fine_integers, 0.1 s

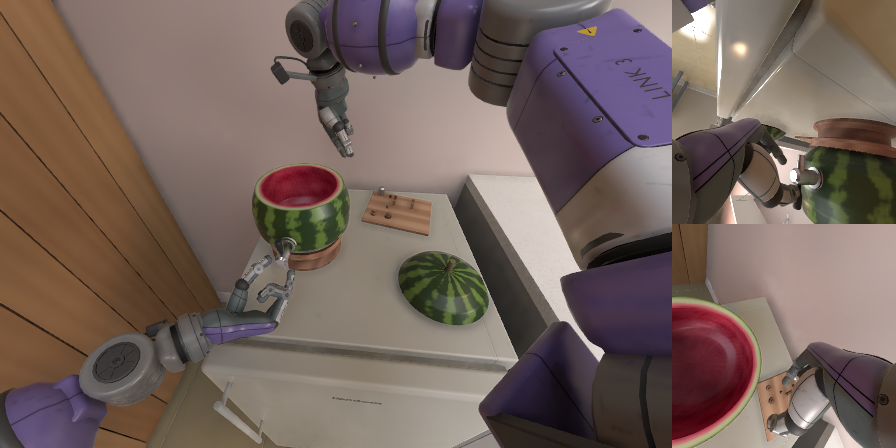R 576 -340 224, -51 -18 -84, 83 -35 -44, 29, tips 15 16 124, 15 76 125, 6 44 74, -10 40 66. L 445 -108 109, 48 -81 33, 49 56 66, 20, tips 16 -22 125, 15 -71 126, 6 -43 72, -10 -41 65. Base. Head -33 41. Camera 163 -46 452, 63 -41 -66, -55 -84 0
57594,-34012,22367,-23137,-16859,8110,2891,1524,1585,12444,1538,7596,12546,595,4355,7420,-1003,3977,6606,44499,-10775,10923,9728,7659,-2220,1980,1581,-2240,12459,1492,-7100,12566,624,-4342,7221,-1000,-4071,6482,0,0,0,-5780,7147

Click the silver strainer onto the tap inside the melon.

58479,-38604,20201,-23722,-18463,8969,2751,1476,1672,12438,1538,7586,12550,571,4385,7386,-1003,4071,6616,44111,-10195,10864,9467,7708,-2521,1921,1543,-2284,12455,1452,-7133,12494,622,-4314,7328,-1003,-4056,6596,0,-5,-2,-5775,7145
